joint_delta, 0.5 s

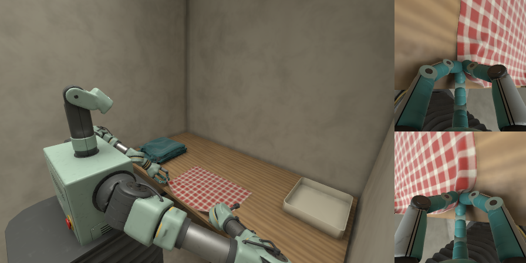R joints 60 65 -93 125 -160 41 33, 465 -204 826, 54 45 -71, -54 -46 -70, 1, tips 0 -12 145, 6 3 144, -5 4 143. L joints 72 63 -107 125 -164 40 44, 471 204 826, 54 -43 -72, 57 -45 69, 0, tips 0 10 146, 5 -1 143, -5 -3 144. Torso joints 354. Base. Camera -117 -600 1531, 68 64 -36, 69 -73 2

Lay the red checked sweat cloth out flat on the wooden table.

R500500500500500500500515t500496501i509504503m490504503 L500500500500500500500511t500504501i507494503m493496502 B500500500
